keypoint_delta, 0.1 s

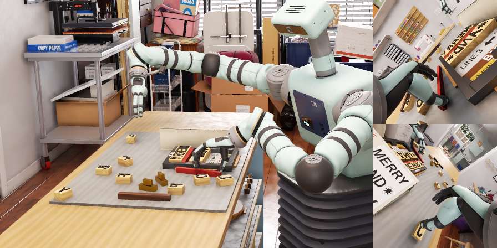R -170 497 2029, 1 100 0, -12 0 -99, 54, tips 13 6 105, 18 72 106, 4 72 105. L 43 585 1688, -30 95 6, 93 31 -20, 53, tips 13 -7 104, 18 -72 105, 3 -72 105. Base. Camera 617, -1 26 97, 100 3 0

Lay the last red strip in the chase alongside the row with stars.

R500500500499500496500500505t500500500i500500500m500500500 L499500495495498502503501500t500500500i500500500m500500500 B500500500
